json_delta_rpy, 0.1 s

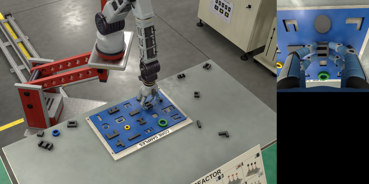R 528 -310 40, 0 0 -100, 76 65 0, 27, tips 18 -21 146, 18 22 146, -18 22 146, -18 -22 145. Base. Camera 644 -1684 1443, -9 72 -69, 99 13 1

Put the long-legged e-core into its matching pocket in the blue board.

{"arm": {"position": {"x": 0.0, "y": 0.0, "z": -1.8}, "grip": 0.10}}
